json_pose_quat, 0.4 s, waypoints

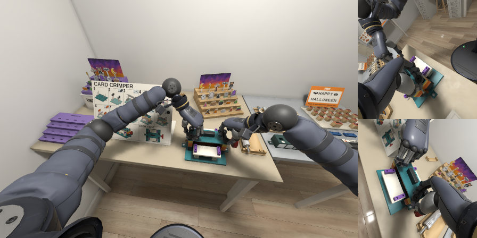R 492 -97 114, 0 -1 -100, 71 71 -1, 17, tips 16 30 123, 23 62 124, 6 63 124, -10 40 63, -21 39 57. L 477 53 114, 0 1 -100, 27 96 1, 17, tips 13 -31 124, 23 -63 125, 6 -62 124, -10 -40 63, -21 -39 57. Base. Camera 132 21 521, 72 18 -67, 25 -97 0
{"right": {"position": [0.492, -0.097, 0.114], "rotation": [0.000, -0.383, -0.924, 0.004], "gripper": 0.017, "thumb": [0.016, 0.030, 0.123], "index": [0.023, 0.062, 0.124], "middle": [0.006, 0.063, 0.124], "ring": [-0.010, 0.040, 0.063], "little": [-0.021, 0.039, 0.057]}, "left": {"position": [0.477, 0.053, 0.114], "rotation": [0.002, -0.134, -0.991, -0.005], "gripper": 0.017, "thumb": [0.013, -0.031, 0.124], "index": [0.023, -0.063, 0.125], "middle": [0.006, -0.062, 0.124], "ring": [-0.010, -0.040, 0.063], "little": [-0.021, -0.039, 0.057]}, "base": [0.000, 0.000, 0.000]}

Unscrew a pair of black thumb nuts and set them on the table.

{"right": {"position": [0.493, -0.097, 0.115], "rotation": [0.002, -0.018, -1.000, 0.001], "gripper": 0.002, "thumb": [0.017, 0.053, 0.116], "index": [0.022, 0.053, 0.121], "middle": [0.006, 0.054, 0.120], "ring": [-0.010, 0.041, 0.058], "little": [-0.021, 0.040, 0.053]}, "left": {"position": [0.476, 0.052, 0.115], "rotation": [-0.001, 0.315, -0.949, -0.004], "gripper": 0.002, "thumb": [0.018, -0.050, 0.118], "index": [0.022, -0.054, 0.122], "middle": [0.006, -0.056, 0.122], "ring": [-0.010, -0.040, 0.059], "little": [-0.021, -0.040, 0.053]}}
